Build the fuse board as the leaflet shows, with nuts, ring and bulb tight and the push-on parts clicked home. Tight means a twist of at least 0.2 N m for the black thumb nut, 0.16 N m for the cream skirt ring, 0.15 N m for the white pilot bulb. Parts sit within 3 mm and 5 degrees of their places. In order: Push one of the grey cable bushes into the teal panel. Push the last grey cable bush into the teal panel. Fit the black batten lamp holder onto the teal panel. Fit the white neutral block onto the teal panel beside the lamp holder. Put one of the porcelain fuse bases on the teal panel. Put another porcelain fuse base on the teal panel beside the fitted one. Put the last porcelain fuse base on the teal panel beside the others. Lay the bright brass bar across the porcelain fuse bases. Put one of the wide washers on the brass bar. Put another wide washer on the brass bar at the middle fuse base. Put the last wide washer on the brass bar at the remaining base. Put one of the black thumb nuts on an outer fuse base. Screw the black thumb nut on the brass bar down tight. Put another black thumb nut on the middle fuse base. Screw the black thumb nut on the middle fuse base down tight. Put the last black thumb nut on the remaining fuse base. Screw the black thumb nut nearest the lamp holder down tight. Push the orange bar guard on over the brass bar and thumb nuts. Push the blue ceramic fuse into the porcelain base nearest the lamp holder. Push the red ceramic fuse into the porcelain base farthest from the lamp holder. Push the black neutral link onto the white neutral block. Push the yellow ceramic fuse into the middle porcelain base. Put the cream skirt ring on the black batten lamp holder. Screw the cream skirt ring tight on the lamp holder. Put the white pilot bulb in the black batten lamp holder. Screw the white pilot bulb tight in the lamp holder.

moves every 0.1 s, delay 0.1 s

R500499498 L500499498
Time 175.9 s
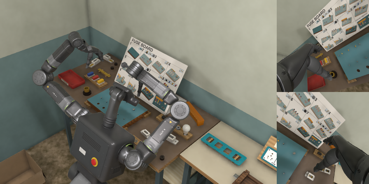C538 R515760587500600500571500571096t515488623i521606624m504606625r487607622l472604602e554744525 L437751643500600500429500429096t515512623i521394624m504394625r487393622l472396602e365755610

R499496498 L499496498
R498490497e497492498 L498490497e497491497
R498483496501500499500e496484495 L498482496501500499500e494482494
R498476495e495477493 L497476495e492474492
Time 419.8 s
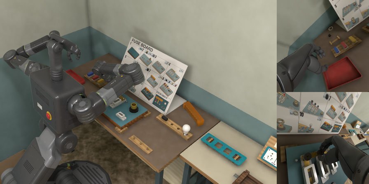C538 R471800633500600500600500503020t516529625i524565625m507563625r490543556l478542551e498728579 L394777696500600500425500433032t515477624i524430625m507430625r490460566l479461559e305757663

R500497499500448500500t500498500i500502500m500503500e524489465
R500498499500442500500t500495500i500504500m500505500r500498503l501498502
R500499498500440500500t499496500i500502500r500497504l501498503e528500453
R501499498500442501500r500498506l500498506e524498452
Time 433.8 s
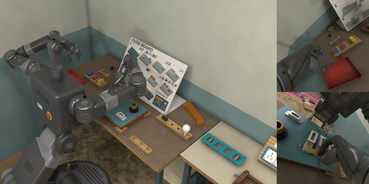C538 R472800634498600500423499437030t515524625i523569625m506570625r490540566l479539560e502745578 L394777696500600500425500433032t515477624i524430625m507430625r490460566l479461559e305756663

Rt500506500i500494500m500496501
Rt500501499i500494500m500495500
Ri500494500m500495500
R500499499t501502500i500498500m500499500
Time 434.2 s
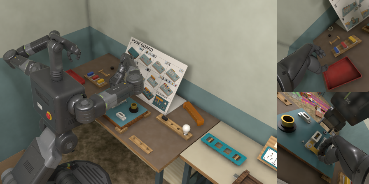C538 R472801634499600500434500425020t514528625i524562626m506564626r490540566l479539560e499745581 L394777696500600500425500433032t515477624i524430625m507430625r490460566l479461559e305756663

Rt501509499i499498499m500498499l500500499
R501499500500502500500t502515497i499496498m500495498r500500497l501500498
R500500499500515500500t502517495i498493497m499493497l501500497e507499492
R500500498500532500500r500500497
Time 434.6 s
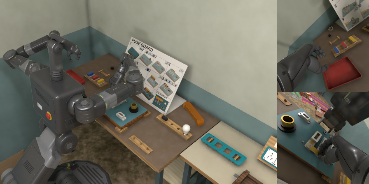C538 R472801634500600500434500425018t515529625i524561626m507564626r490540565l479539559e499745581 L394777696500600500425500433032t515477624i524430625m507430625r490460566l479461559e305756663

R500499498501546500500m500492497r500500497l501501497e526500468
R500499498501555500500r500500497
R500499498500559500500t502514496r500500497l500500498e529496454
R501499498500560501500r500501497l500500498
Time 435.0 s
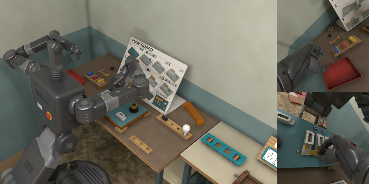C538 R472801634501600500403501474017t514530624i524561625m506564626r490540561l479540555e509745569 L394777696500600500425500433032t515477624i524430625m507430625r490460566l479461559e305756663

R501499498501557501500e521486454
R501499498501555500500r500501498l500501498
R501499498501548500500e507469473
R501499498501538501500e500463485
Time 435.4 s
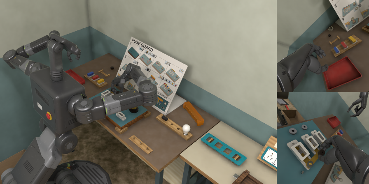C538 R472801634500600499415501553017t514531624i524561625m507564626r490541558l479540553e517740551 L394777696500600500425500433032t515477624i524430625m507430625r490460566l479461559e305756663

R501499498501532500500r500501499l500501499
R501499498500531499500
R501499498500529500500e488464505
R501500498500528500500m499491496r499501499l500501499e494481502
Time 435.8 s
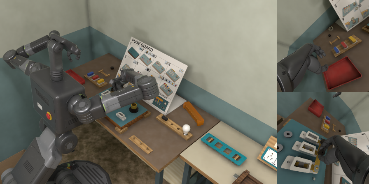C538 R471801634500600500451500587017t514531624i524562625m507564626r490542557l478541551e515724547 L394777696500600500425500433032t515477624i524430625m507430625r490460566l479461559e305757663

R501500497500527500500e501502500
R501499498500527499500
R501500498500529499500
R501499498500537499500
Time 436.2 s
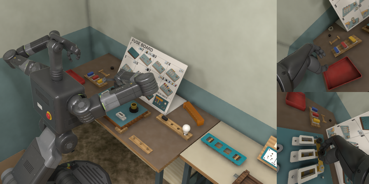C538 R471801634499600500488500599017t514532624i524562626m506565626r490542556l478542551e514722548 L394777696500600500425500433032t515477624i524430625m507430625r490460566l479461559e305756663

R501499498500545499500
R501499499499552499500e485503538
R501500499499558499500e476500549
R501499499500560499500
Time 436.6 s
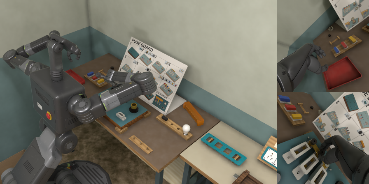C538 R471801634498600500546501589017t515532624i524563626m506564625r490542556l478542551e512725557 L394777696500600500425500433032t515477624i524430625m507430625r490460566l479461559e305756663

R501499498500560499500t500512496i498490497r500501500e470506548
R501499498499555499500
R500499498499548499500t499511497i499492498m500493498e475508533
R500499498499531500500t500506499i499497499m500497499
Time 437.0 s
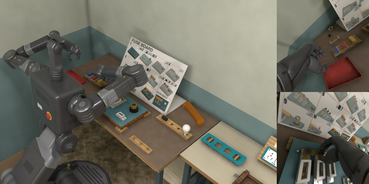C538 R471801634499600501597501526017t516531624i524562625m506563625r490543556l478542551e502727575 L394777696500600500425500433032t515477624i524430625m507430625r490460566l479461559e305757663

R500499497500513500500t500501500i500501500m500501500r500499500
R500498497500491500500t501500500i500502500m500501500
R500496498500471500500t500499500i500502500m500502500
R501496498500455500500t499498500i499502500m500502500e519488473
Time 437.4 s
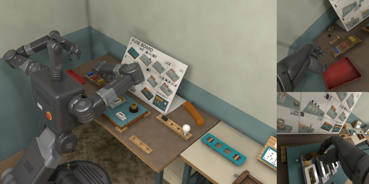C538 R471801634500600500600500503020t516529625i525564626m506564625r490542556l478542551e499728579 L394777696500600500425500433032t515477624i524430625m507430625r490460566l479461559e305756663

R501497499501445500500t499496500i499503500m500504500e524487463
R500498499501440500500t499495500i499505500m500504500r500499504l500498504
R500499499500438500500l500499503
R500499498501441500500r500499507l501498505e523499453
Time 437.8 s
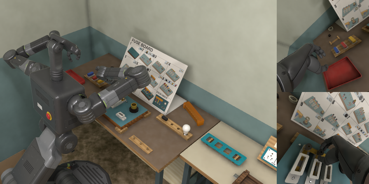C538 R472800633499600500574501567027t516526625i524568626m506568625r490542557l478541551e508724565 L394777696500600500425500433032t515477624i524430625m507430625r490460566l479461559e305756663

R500499498501445500500t499497500r500499505l501499502
R499498498501451500500r500499505l500500502e508491473
R500498499501460501500r500500502l500500502e501488484
R501497500502467501500r500500502
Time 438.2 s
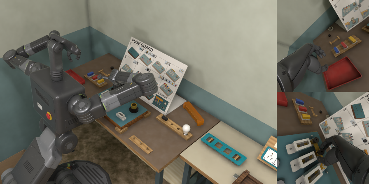C538 R472800633500600498507502600032t515523625i523570626m506569625r490540564l478540556e514723550 L394777696500600500425500433032t515477624i524430625m507430625r490460566l479461559e304756662

R501498500502471501500t500501500l500500502
R501498500502472500500
R501499500501472500500l501500501
R501499499500470500500
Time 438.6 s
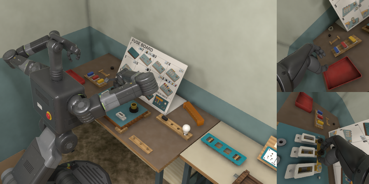C538 R472800633500600500469500595032t515523625i523570626m506570625r490540566l478540558e514721547 L394777696500600500425500433032t515477624i524430625m507430625r490460566l479461559e304756662

R501499499500469501500e507533502
R500499499500467501500l500499501
R500499500501460500500
R500499500501453500500e493527528
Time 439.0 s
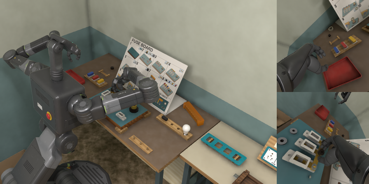C538 R472800633500600500429500570031t515524625i523570626m506570625r490540566l479539559e517733548 L394777696500600500425500433032t515477624i524430625m507430625r490460566l479461559e305756663

R500500499500447500500
R500499499500442499500
R500501500500439499500e472510552
R500503500500439500500
